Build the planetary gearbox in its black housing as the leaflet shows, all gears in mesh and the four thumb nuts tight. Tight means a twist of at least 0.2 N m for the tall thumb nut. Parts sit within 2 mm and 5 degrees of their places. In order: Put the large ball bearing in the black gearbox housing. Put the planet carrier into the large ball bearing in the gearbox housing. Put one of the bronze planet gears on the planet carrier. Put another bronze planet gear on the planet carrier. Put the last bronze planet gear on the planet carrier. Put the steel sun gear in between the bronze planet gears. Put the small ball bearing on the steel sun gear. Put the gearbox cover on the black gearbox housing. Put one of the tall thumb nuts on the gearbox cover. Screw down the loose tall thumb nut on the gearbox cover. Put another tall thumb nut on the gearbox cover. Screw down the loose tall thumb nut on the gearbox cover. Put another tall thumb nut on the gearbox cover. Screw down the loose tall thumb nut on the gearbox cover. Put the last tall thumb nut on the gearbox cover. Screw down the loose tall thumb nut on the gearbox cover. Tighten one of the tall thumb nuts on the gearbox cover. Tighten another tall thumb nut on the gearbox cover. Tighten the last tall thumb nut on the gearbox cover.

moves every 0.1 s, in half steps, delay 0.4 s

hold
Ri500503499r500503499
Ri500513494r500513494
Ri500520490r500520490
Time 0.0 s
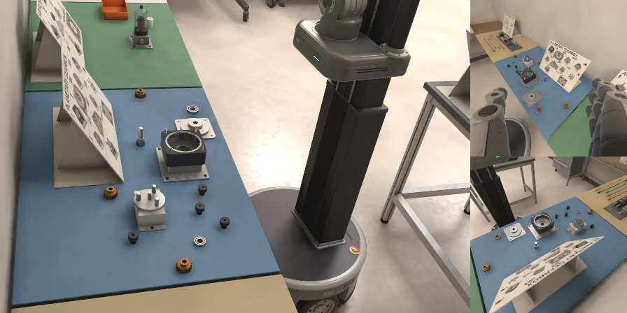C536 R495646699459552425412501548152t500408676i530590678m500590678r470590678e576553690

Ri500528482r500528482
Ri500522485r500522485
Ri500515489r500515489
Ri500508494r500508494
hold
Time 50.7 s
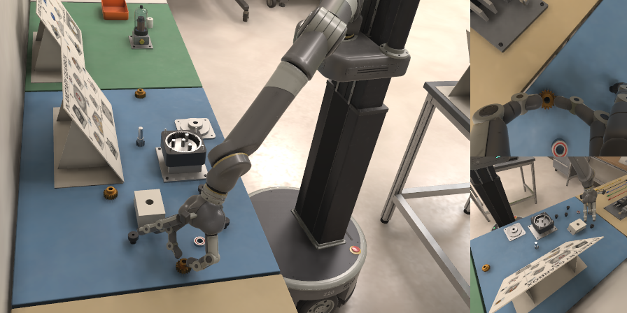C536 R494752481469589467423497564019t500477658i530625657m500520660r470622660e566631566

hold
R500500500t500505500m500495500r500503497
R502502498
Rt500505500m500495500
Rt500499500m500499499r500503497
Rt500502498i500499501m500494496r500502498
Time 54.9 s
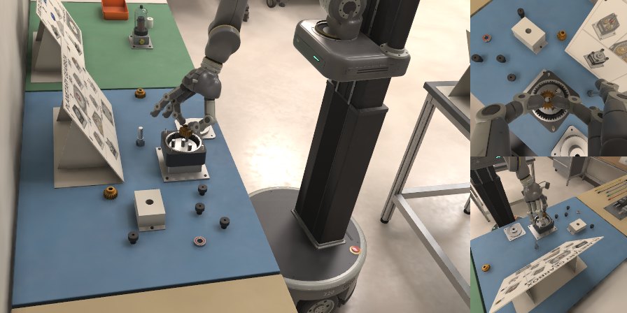C536 R488721585470589465421497562013t500480658i530595676m500516661r470595676e534570642

R502498502
hold
hold
R500500500
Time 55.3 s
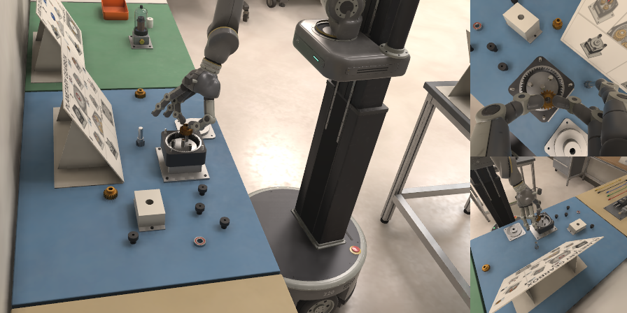C536 R488726592470589465421497562013t500480658i530595676m500516661r470595676e528574650

hold
hold
R500500500500494500500
R504504499500486502500
R504506499500484502500
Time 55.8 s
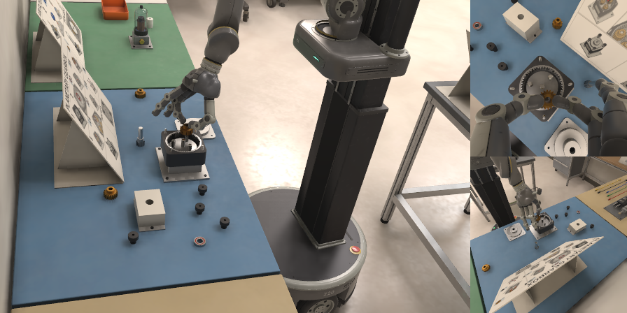C536 R488726593470589465421497562013t500480658i530595676m500516661r470595676e528574650

R502508500500488502500
R502510500500494500500
R502510500500496500500
R500510500500496500500
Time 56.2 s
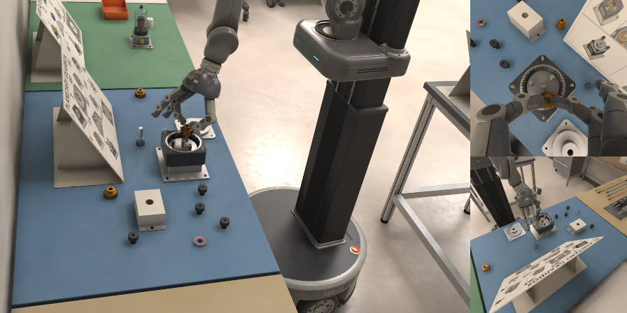C536 R489727593472589463417497556013t500480658i530595676m500516661r470595676e527575652

R500510500
R502510500
R502510500
R500510500
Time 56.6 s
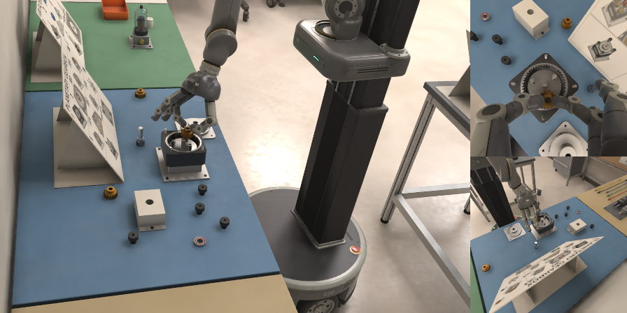C536 R489729592473589462414496552013t500480658i530595676m500516661r470595676e525577654

R500510500
R500510500
R502510500
R502506500
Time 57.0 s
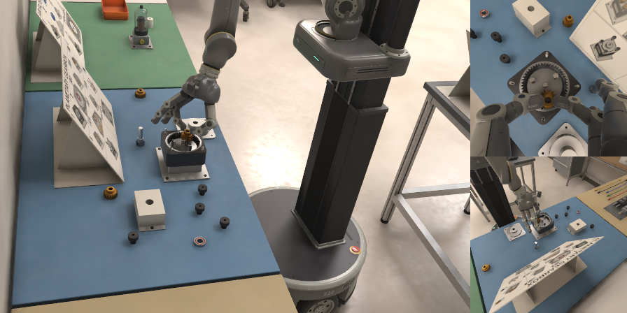C536 R489732592473589462414496551013t500480658i530595676m500516661r470595676e523580654

hold
R500500500
hold
Rt500507496m500489494
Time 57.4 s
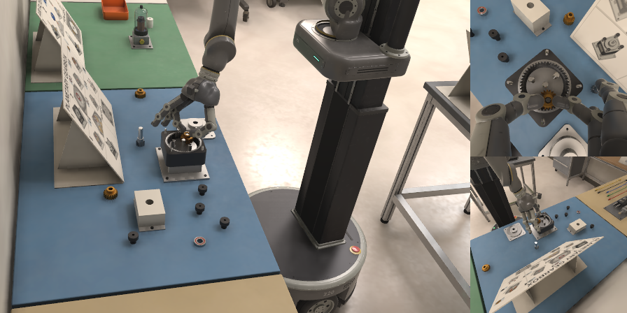C536 R489734592474589462414496551013t500480658i530595676m500517661r470595676e522581653

R500502500t500502499m500496498
Rt500499500m500501500
Rt500498500m500502500
R500498500t500496500m500504500
R497476504502502502500t500493500i500507497m500508500r500507497
R492456513503506505500i500517491r500518490
R479462539509516508500i500520489m500505499r500520488
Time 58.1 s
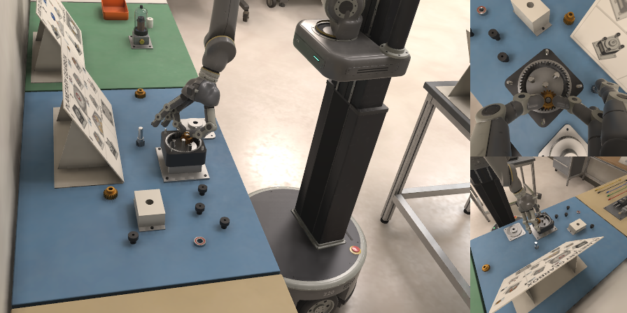C536 R489734592474589462414496551014t500480658i530595676m500517661r470595676e522581653

R462482565514526511500i500516489r500518488
R457500572514528511500i500512491r500513490
R457510574513528508500i500510492r500510493
R453514585511528508500i500508494r500506495
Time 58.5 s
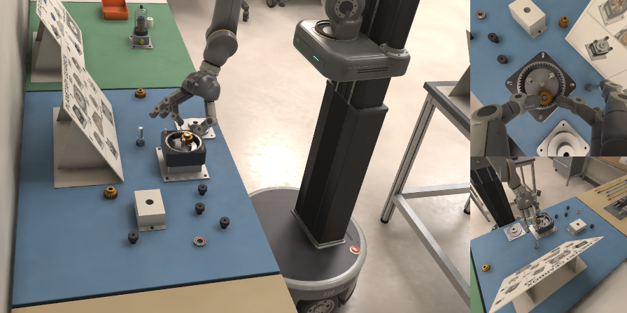C536 R488728595470589465416493554026t500474658i530606671m500524661r470605671e525577652

R449516595509528506500r500504497
R448520601506526503500
R448520603504526503500i500502498
R447518606502526502500
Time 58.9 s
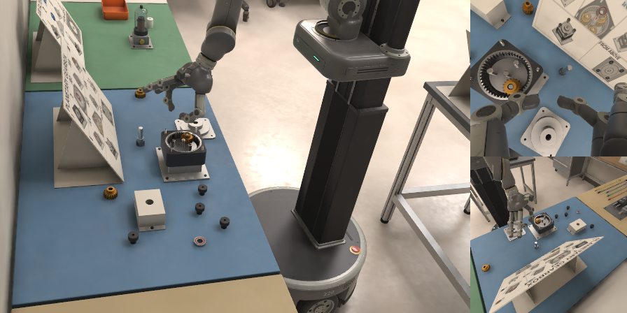C536 R478729611458589481430482569029t500473658i530622659m500525660r470622659e530573645

R447518605500524500500
R447518605498522498500
R447518605496522497500
R447516605493518495500
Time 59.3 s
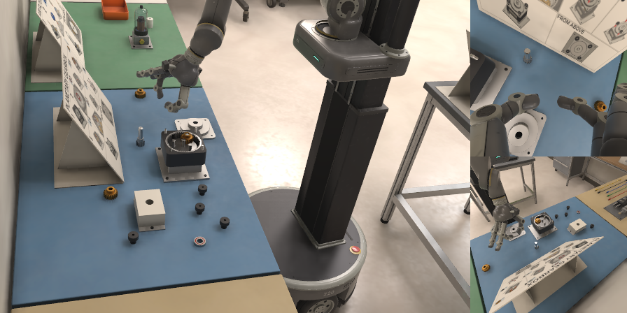C536 R466733633454588492446478581029t500473658i530623659m500525660r470625657e526577649

R449514605489514492500
R452516599485510491500
R459520586481506493500
R471526562485502495500
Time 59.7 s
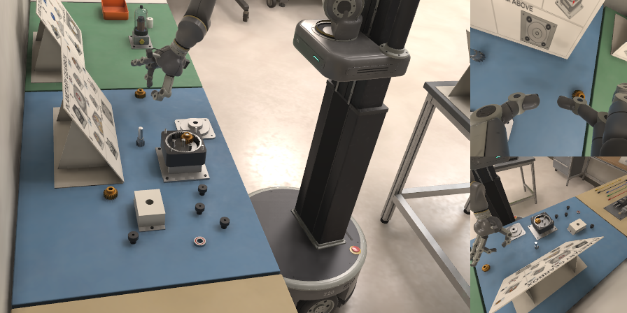C536 R454737657455589498460482590029t500473658i530623659m500525660r470625657e521582662

R483534538490500498500
R494526513
hold
hold
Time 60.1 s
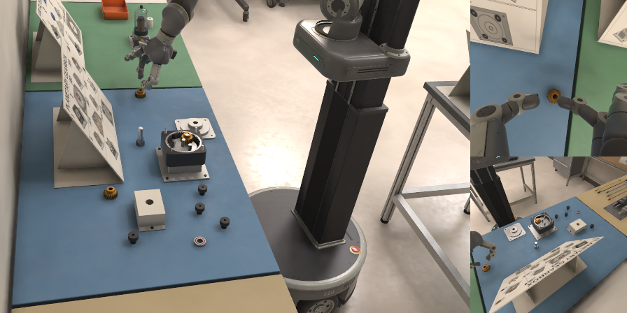C536 R444741677460591491465494594029t500473658i530623659m500525660r470625657e520591686

R500498500
hold
hold
hold
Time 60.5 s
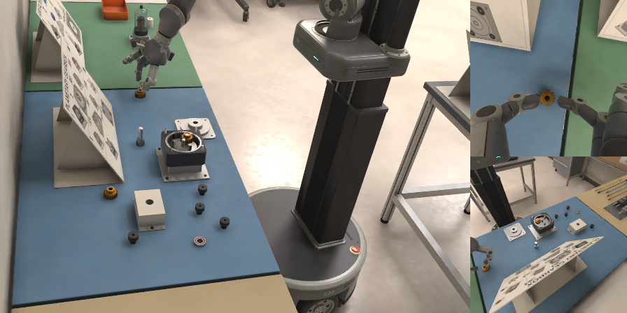C536 R443745680461591488465497594029t500473658i530623659m500525660r470625657e520597695

R502514500t500501500i500502498m500499500
R502528500498500498500t500503499i500501499m500496499r500499501
R500530500t500503500i500502498m500497500r500499500
R500524498t500502499i500502498m500497499
R502514498t500505498i500499501m500492497r500497503
Rt500499500i500503497m500499500r500503497
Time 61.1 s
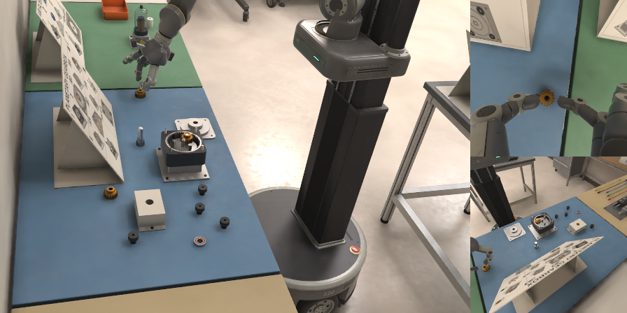C536 R443747680461591488465497594029t500473658i530623659m500525660r470625657e519600696

Rt500503499i500501499m500494498r500503498
Rt500501501i500504496m500502502r500504496
Rt500501500i500503498m500497500r500501499
Rt500500501i500505496m500503502r500502498
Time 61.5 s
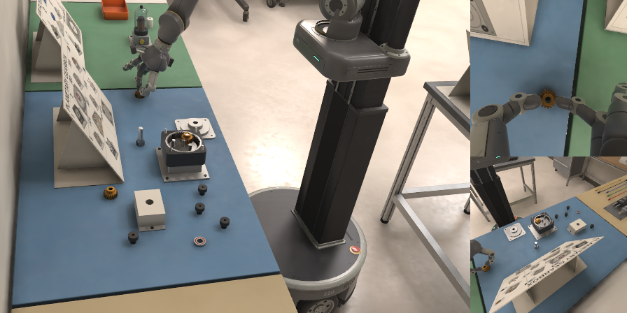C536 R443752680462592487465498594022t500476657i530621660m500521659r470620661e518602696

Rt500504501i500503497m500497501r500503497
R500500500t500505500i500502498m500496501
R500502500t500505500
Rt500500499m500499500
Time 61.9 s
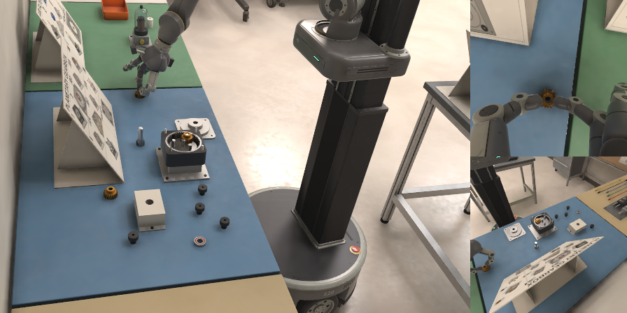C536 R443752680462591487465498594018t500477657i530621660m500518659r470622660e518602696

Rt500503498i500501499m500494496r500502498
Rt500506496i500497502m500489493r500499501
Rt500509495i500493505m500485491r500495504
Ri500492506r500493506
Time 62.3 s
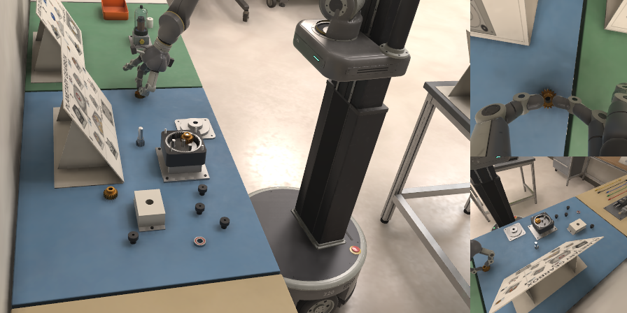C536 R443752680462591487465498594014t500480658i530622659m500517661r470621660e518602696

Rt500510495i500495504r500492506
R500498500i500498502r500493505
Rr500495503
Ri500499500
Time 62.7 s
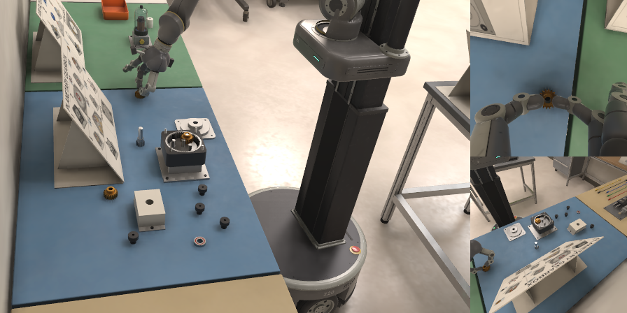C536 R443752680462591487465498594013t500480658i530616664m500516660r470619662e518603696

hold
R500496500i500497502r500503498
R501478496i500494504
R504458487
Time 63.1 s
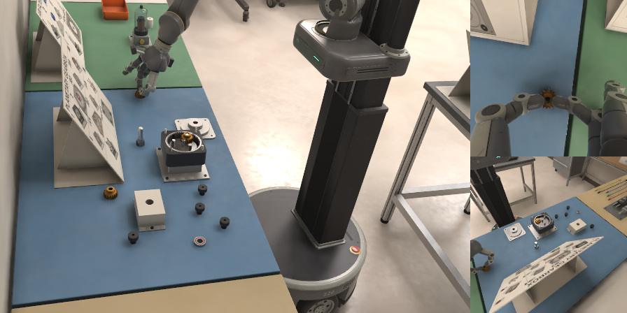C536 R443752680462591487465498594013t500480658i530609670m500516660r470607671e518602696

R515452460i500497501
R525458435
R533466416i500500499
R535472405502498500500i500496502m500485492
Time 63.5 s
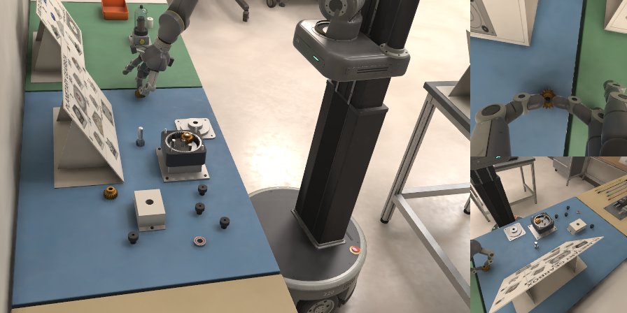C536 R443750680462591487465498594013t500480658i530607671m500516660r470603673e519601696

R538472401i500494503
R538472401500498500500
R537470403
R537470405500498500500i500497501
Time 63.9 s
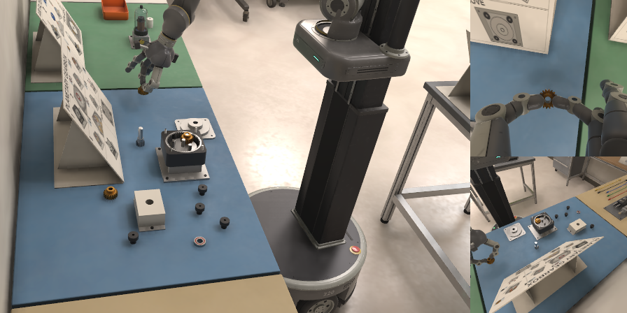C536 R448741667461591487465498594013t500480658i530603673m500516660r470604673e521590686

R537470403500496500500e520464410
R538470401e524466407
R536470401500498498500e532470408
R537470403
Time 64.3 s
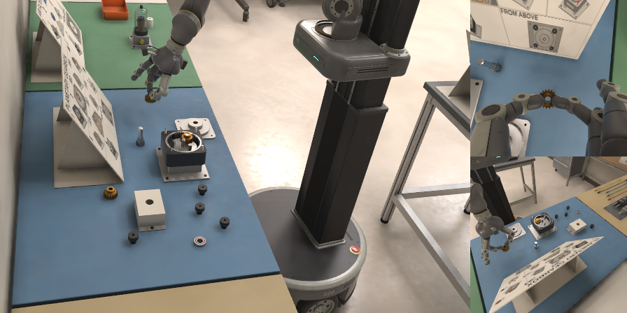C536 R457735645461591487464498593013t500480659i530597675m500516660r470604673e522582669

R535472403500498500500
R537474403
R534480409500498500500
R530484412
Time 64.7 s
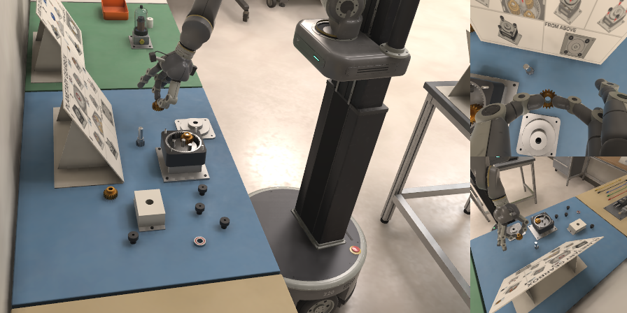C536 R465728624462591486462498593013t500480659i530595676m500516660r470604673e528574649

R527494415500498500500
R526504419
R520520441
R512530464
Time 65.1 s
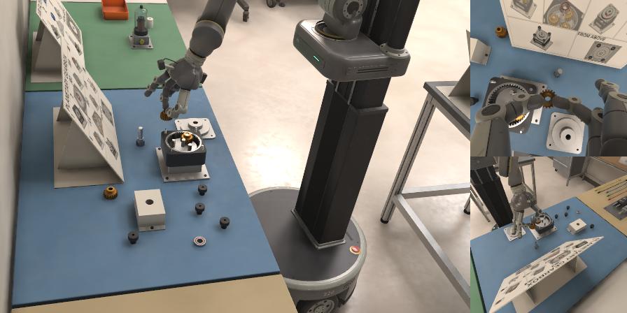C536 R473723603462591486461498592013t500480659i530595676m500516660r470604673e537570631

R505524485500498500500
hold
hold
R502498500500500500500
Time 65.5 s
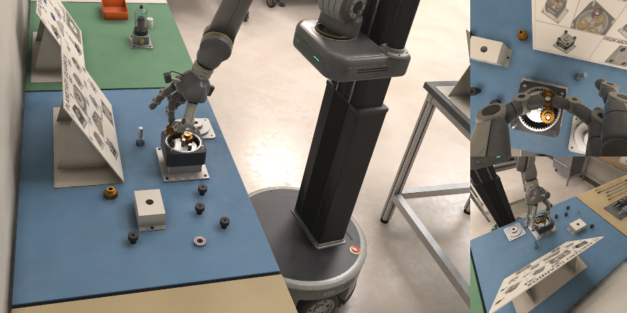C536 R478724586462591486461498592013t500480659i530595676m500516660r470604673e544572616

hold
hold
R502500500498506500500
R504502501496516499500
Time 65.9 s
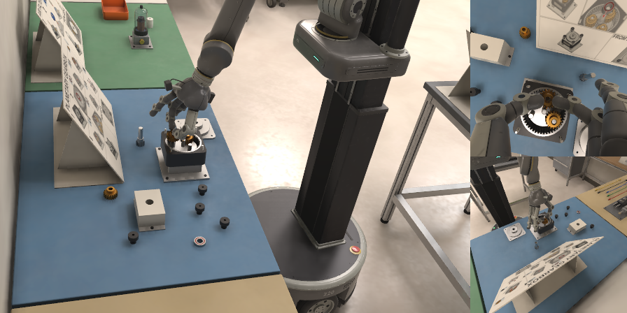C536 R479727584462591485460498592013t500480659i530595676m500516660r470604673e542574614

R504506503498520500500
R502508502498516500500
R502510500498512502500
R502510502498510502500
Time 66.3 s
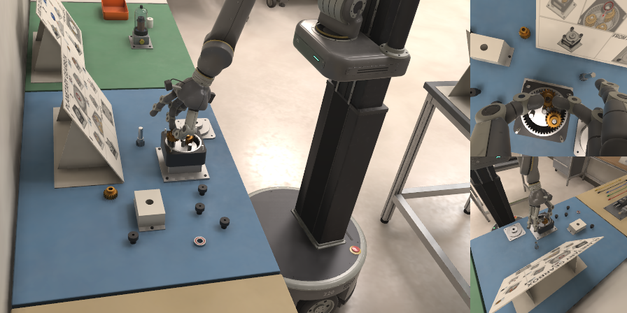C536 R479727584462591486462499592013t500480659i530595676m500516660r470604673e542574613

R502510500500506500500
R502510500
R500510500
R500510502
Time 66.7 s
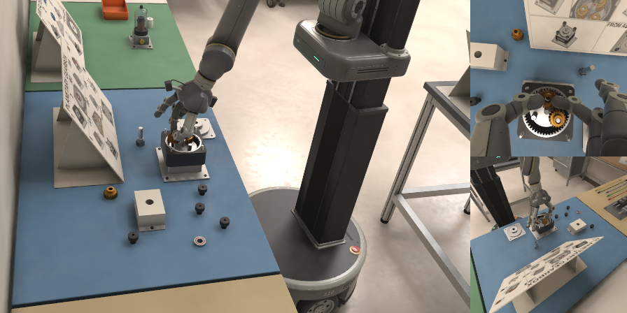C536 R480729584460591489474501596013t500480659i530595676m500516660r470604673e544576610

R502512500
R502512500
R502510500
R502508500
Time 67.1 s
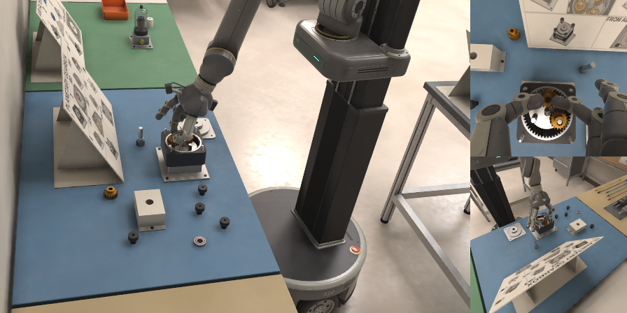C536 R480732584460591490476501597013t500480659i530595676m500516660r470604673e542578608

hold
hold
R502502500t500508495m500488494r500503498
Rt500503498m500495498r500501499
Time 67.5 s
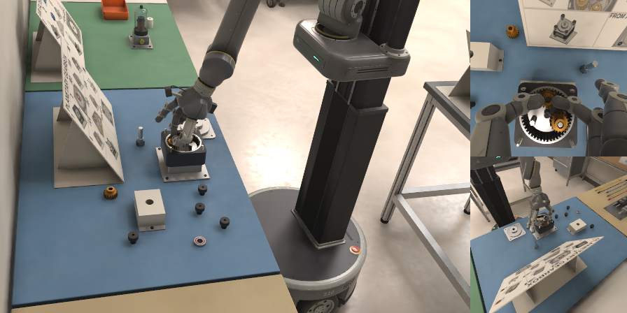C536 R480734584460591490476501597013t500480659i530595676m500516660r470604673e541579608

R500502500t500499500m500501500r500501500
R500500500t500498500m500502500
R500486500t500496500m500504500r500502499
R498472500t500495500m500505500
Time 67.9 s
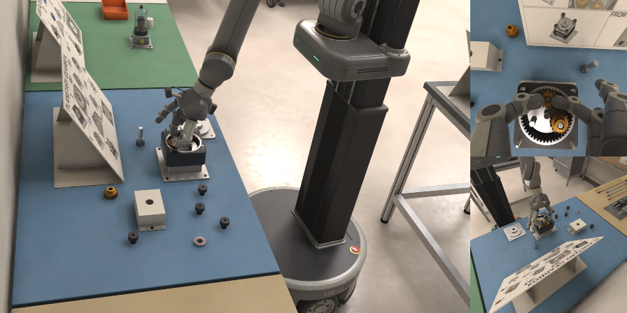C536 R480735584460591490476501597013t500480658i530595676m500516660r470604673e540580608

R492466499496502499500t500493500i500514492m500507500r500510493
R489470496t500495500i500517491r500514490
R490482498496502499500t500497500i500517490r500511492
Ri500515490r500510492
